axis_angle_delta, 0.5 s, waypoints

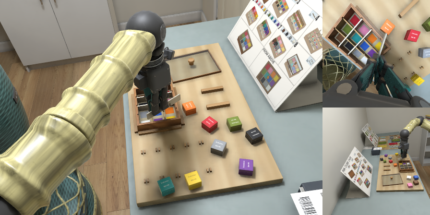R 613 -290 110, 1 0 -100, 33 -94 1, 2. Camera 499 -866 691, 15 69 -71, 95 -30 -10

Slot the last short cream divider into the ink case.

position: -1.6 3.8 -2.1; rotation: 0.01 0.00 -1.00 27.0; gripper: 0.0
